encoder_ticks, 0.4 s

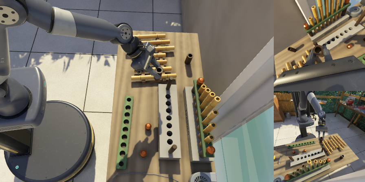R joints -7 39 81 129 -32 -106, 679 -12 184, 62 -33 -71, -48 -88 0, 27. Torso joints 478. Base. Camera 508 -436 903, 9 44 -89, 99 -15 3
1964,2492,2965,3514,1685,837,27,478,0,0,2048

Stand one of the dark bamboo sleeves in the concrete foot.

1977,2571,2805,3589,1621,752,0,478,0,0,2048
